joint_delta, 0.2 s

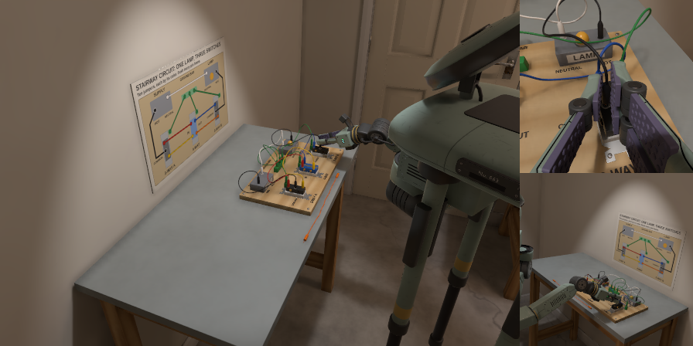R joints 99 71 -79 133 -116 49 19, 726 -138 84, 87 24 -43, 27 -96 0, 8. Torso joints 618. Base. Camera -268 848 823, 69 -48 -54, -58 -81 -2

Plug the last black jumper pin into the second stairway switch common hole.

R503496488500496502497498 B500500500
